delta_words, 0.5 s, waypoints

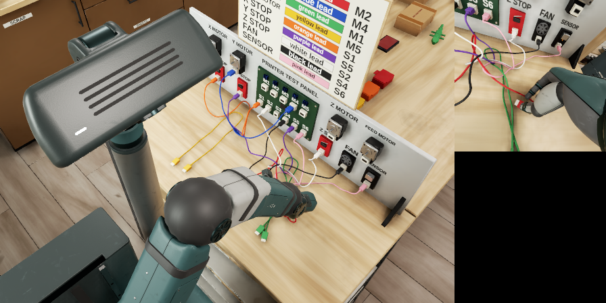R 166 988 572, -27 94 21, 93 20 32, 4, tips 15 33 124, 16 59 125, 6 43 74. Base. Camera 1009, -1 78 62, 100 1 0

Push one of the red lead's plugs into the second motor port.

R right 6 down 3 away 3 tipaway 1 ccw 3 tipright 3 open 9t501494499i499507500m500500500 B500500500
